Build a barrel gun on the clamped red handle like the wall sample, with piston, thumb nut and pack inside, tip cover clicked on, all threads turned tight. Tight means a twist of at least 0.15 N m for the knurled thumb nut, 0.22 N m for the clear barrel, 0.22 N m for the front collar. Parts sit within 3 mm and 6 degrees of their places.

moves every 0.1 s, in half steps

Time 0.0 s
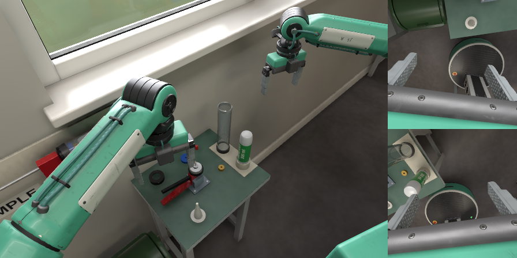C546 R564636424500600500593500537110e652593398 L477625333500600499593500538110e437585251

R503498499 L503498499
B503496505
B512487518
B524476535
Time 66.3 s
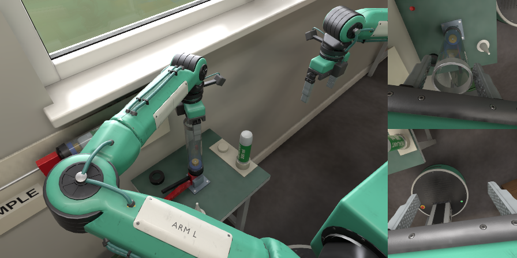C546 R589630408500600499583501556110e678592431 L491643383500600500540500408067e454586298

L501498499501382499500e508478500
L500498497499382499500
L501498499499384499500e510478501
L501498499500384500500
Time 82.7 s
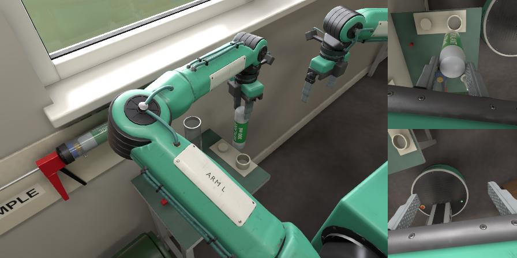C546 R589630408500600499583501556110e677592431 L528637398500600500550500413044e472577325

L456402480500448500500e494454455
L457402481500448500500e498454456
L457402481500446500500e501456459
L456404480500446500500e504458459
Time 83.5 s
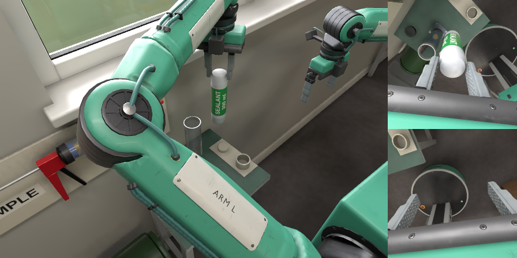C546 R589630408500600499583501556110e678592431 L508597390500600500597500476044e473558306

L444418477500448500500e509472467
L433442474500450500500e498484465
L427470472500454500500e488496463
L437494476500464500500e484504471
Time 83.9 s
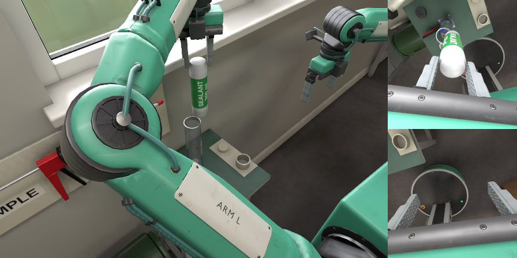C546 R589630408500600499583501556110e678592431 L494587385500600500599500512044e472554298

L457508484500478500500e486508480
L480508492500490500500
hold
hold
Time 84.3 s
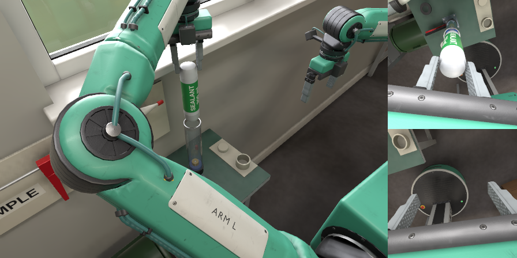C546 R589630408500600499583501556110e678592431 L490589384500600500598500519044e470555295

hold
L501510493
L500524492
L500534494
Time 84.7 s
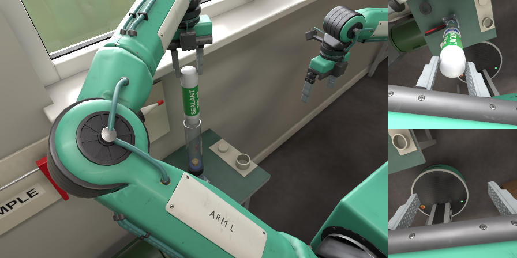C546 R589630408500600499583501556110e678592431 L490592383500600500598500519044e469557294

L500538497
L501552499e486518500
L501564499e486520500
L501570499e483524503
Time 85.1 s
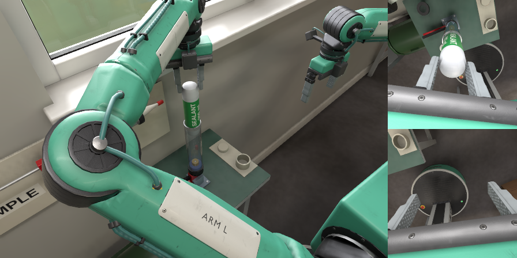C546 R589630408500600499583501556110e678592431 L490605383500600500598500519044e466560294

L500570500e483526506
L500570500e483526506
L501572499e485528507
L501570499e485528507
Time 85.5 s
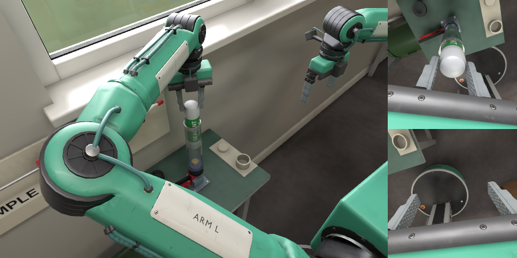C546 R589630408500600499583501556110e678592431 L491621383500600500598500518044e462566295

L500566497e486526509
L499554499e489522509
L501540499e493516507
L501520499
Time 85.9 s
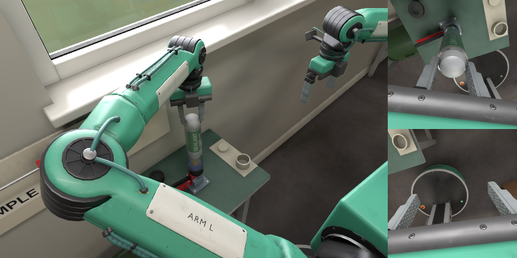C546 R589630408500600499583501556110e678592431 L490633383500600500598500518044e460570296

hold
hold
hold
L501498499500500500512
hold
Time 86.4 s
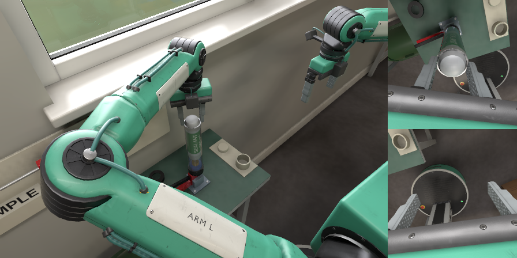C546 R589630408500600499583501556110e678592431 L490633383500600500598500518056e460571296

hold
L500498497
L501494490
L504488479501498501500
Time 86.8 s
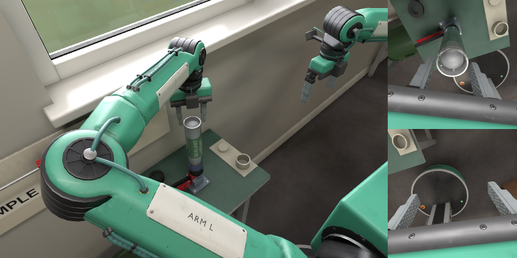C546 R589630408500600499583501556110e678592431 L490633383500600500598500518056e460571295

L505492463
L506508450500498500500
L505532443500496500500
L503558445500492500500e481520465
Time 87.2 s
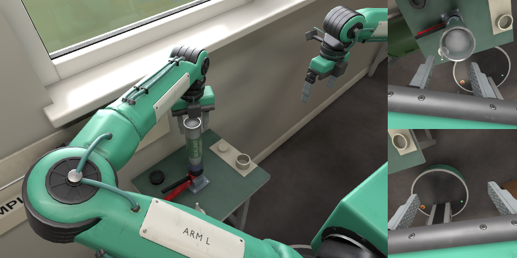C546 R589630408500600499583501556110e678592431 L492635374500600500598500520056e457572288

L499576446499490499500e481526468
L499582446499490499500e480532469
L499584446500490500500e478536471
L499584449500492500500e480538475
